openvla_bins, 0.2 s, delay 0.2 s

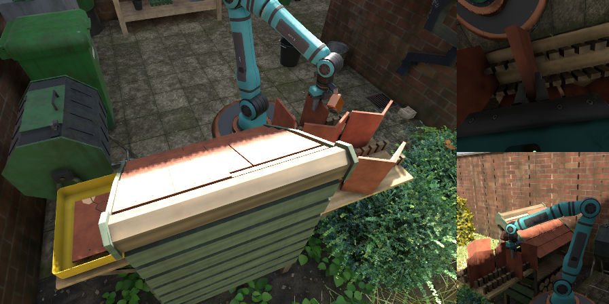R 422 -214 1252, 0 66 75, 94 -27 23, 11. Base. Camera 1630, 0 -66 -75

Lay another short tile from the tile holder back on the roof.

128 113 111 128 128 128 1 128 128 128
